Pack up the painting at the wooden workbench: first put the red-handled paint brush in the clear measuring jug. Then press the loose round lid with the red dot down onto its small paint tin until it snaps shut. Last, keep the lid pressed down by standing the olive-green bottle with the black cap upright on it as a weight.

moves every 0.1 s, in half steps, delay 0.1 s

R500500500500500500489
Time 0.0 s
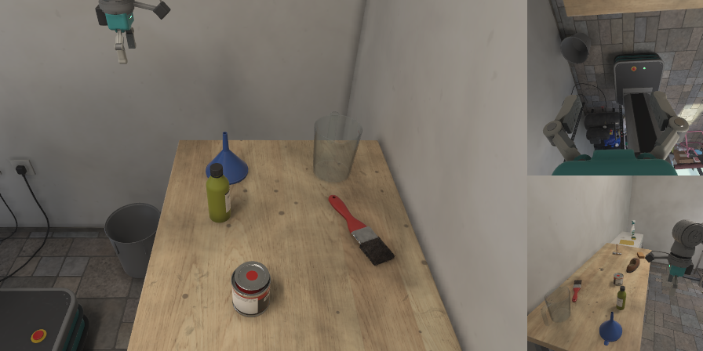C540 R428593469500600500500500400070e404544461

R516500498501492498500
R543500497499480497500
R570500494498470495500
R589500491497460492500
R597498488495456491500
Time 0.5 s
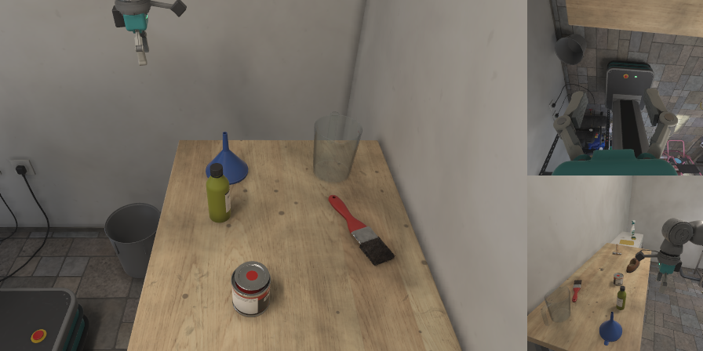C540 R442593467504600500523499403059e415544461

R600498487494454493500
R601498486494454493500
R601498484492454492500
R598498480492454492500
R599498478492454492500
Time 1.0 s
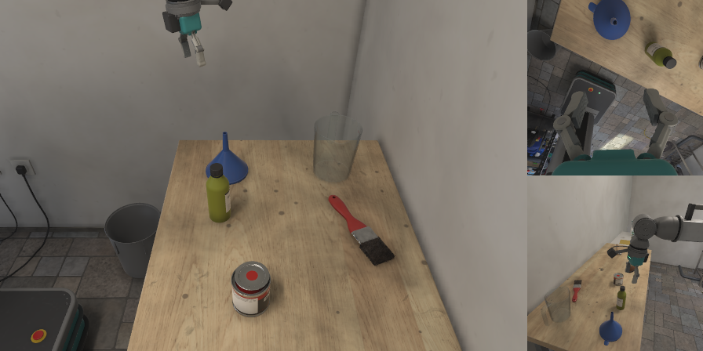C540 R470593463511599497562490422059e440544459

R597498478490456493500
R596498475490456493500
R597496473490456493500
R598496471487456494500
R596496470487456494500
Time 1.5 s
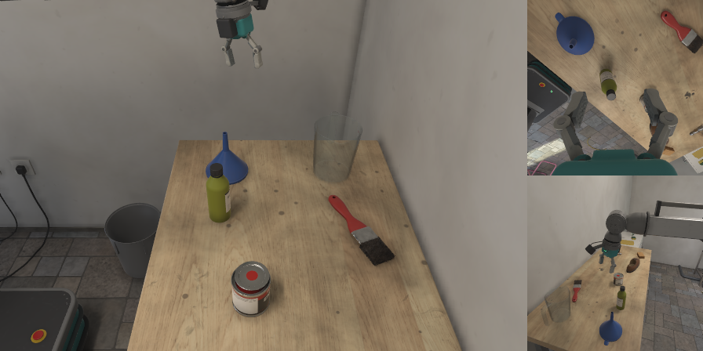C540 R498592456519598494588480456059e463544455

R595496468486456496500
R594496465486456496500
R594496465486456496500
R593496463485458495500
R592494460484458497500
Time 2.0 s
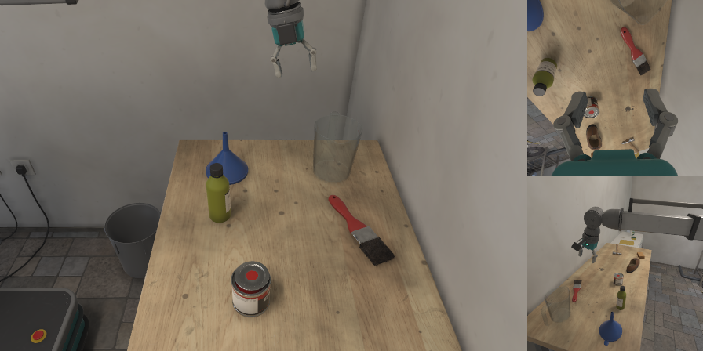C540 R524591446526596490597474499059e486544448

R590494459484458497500
R591494457482458496500
R578494462483464499500
R559496471487472499500
R534496482494484499500
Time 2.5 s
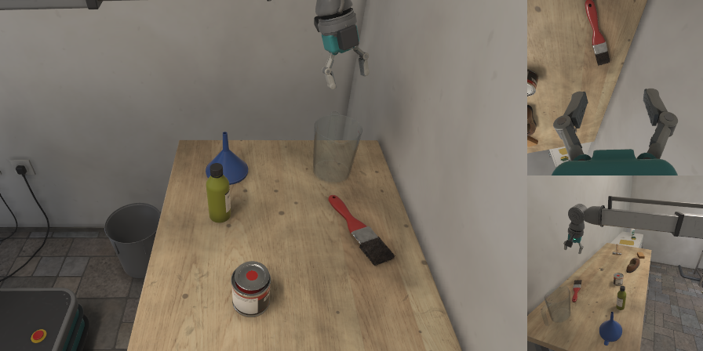C540 R547590435531594486590476537059e506544441

R512498492498494499500
hold
hold
hold
hold
R499502502
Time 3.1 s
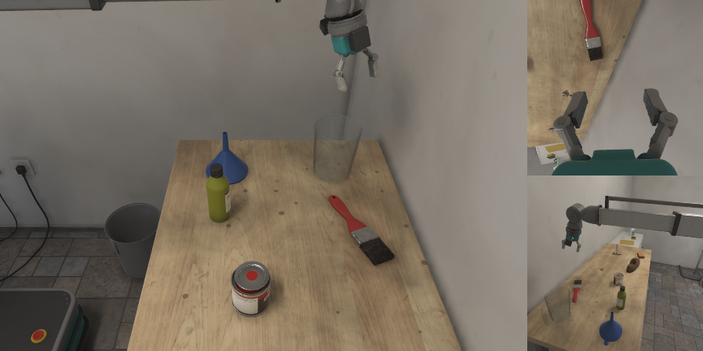C540 R548590434532594486589476539059e507544440

R500508500
R500516500e500516500
R500524500e500526500
R500534500e499534502
R500542500e502540501
